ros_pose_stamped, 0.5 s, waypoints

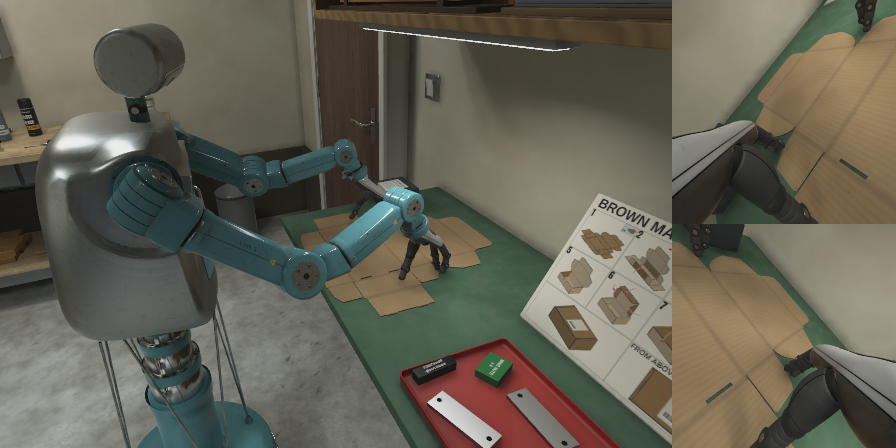R 634 -172 873, -15 -3 -99, 97 17 -16, 96, tips 15 -12 123, 21 106 124, 4 109 125. L 645 161 874, -16 5 -99, -96 24 16, 96, tips 15 12 123, 21 -103 125, 4 -109 125. Base. Camera 142 -991 1496, 28 84 -46, 94 -34 -5
right_pose: {position: {x: 0.6338, y: -0.1716, z: 0.8734}, orientation: {x: -0.640, y: -0.764, z: 0.060, w: 0.050}}
right_gripper: {position: 0.0960}
right_thumb: {thumb_x: 0.0150, thumb_y: -0.0123, thumb_z: 0.1230}
right_index: {index_x: 0.0211, index_y: 0.1062, index_z: 0.1241}
right_middle: {middle_x: 0.0037, middle_y: 0.1091, middle_z: 0.1247}
left_pose: {position: {x: 0.6445, y: 0.1605, z: 0.8738}, orientation: {x: 0.614, y: -0.785, z: -0.067, w: 0.047}}
left_gripper: {position: 0.0960}
left_thumb: {thumb_x: 0.0151, thumb_y: 0.0121, thumb_z: 0.1230}
left_index: {index_x: 0.0208, index_y: -0.1026, index_z: 0.1252}
left_middle: {middle_x: 0.0038, middle_y: -0.1088, middle_z: 0.1247}
base: {forward: 0.0000, left: 0.0000, turn_left: 0.000}

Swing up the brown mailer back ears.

right_pose: {position: {x: 0.5646, y: -0.1691, z: 0.8710}, orientation: {x: -0.643, y: -0.761, z: 0.065, w: 0.056}}
right_thumb: {thumb_x: 0.0150, thumb_y: -0.0127, thumb_z: 0.1230}
right_index: {index_x: 0.0211, index_y: 0.1054, index_z: 0.1243}
right_middle: {middle_x: 0.0042, middle_y: 0.1045, middle_z: 0.1260}
left_pose: {position: {x: 0.5704, y: 0.1642, z: 0.8718}, orientation: {x: 0.613, y: -0.785, z: -0.067, w: 0.054}}
left_thumb: {thumb_x: 0.0152, thumb_y: 0.0119, thumb_z: 0.1232}
left_index: {index_x: 0.0213, index_y: -0.1072, index_z: 0.1242}
left_middle: {middle_x: 0.0040, middle_y: -0.1061, middle_z: 0.1249}
base: {forward: -0.0002, left: 0.0004, turn_left: 0.000}
